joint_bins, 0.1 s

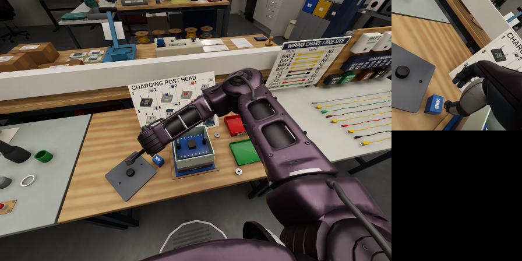R joints 91 10 -114 110 42 -65 96, 447 97 151, 0 1 -100, 92 38 0, 36, tips 13 19 104, 19 67 106, 5 67 105, -9 34 55, -18 33 49. Torso joints 728. Base. Head -13 52. Camera 125 -18 643, 61 -14 -78, -22 -98 0

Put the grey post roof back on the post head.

124 115 125 113 128 136 122 155 128 128 128 128 128 128 128 128 128 128 128 128 128 128 128 128 128 128 128 128 128
